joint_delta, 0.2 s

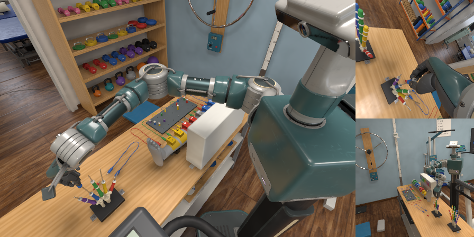R joints 91 22 -94 80 59 -80 71, 661 -40 1028, -10 -8 -99, 98 -20 -8, 5, tips 16 36 124, 21 55 126, 4 55 125, -13 49 122, -28 51 109. Torso joints 748. Base. Camera 340 265 1577, -4 -73 -68, -100 6 -1

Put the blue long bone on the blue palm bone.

R496501498503495502503495t501511497i499492498m500496499r500500500l500500500 B500500500
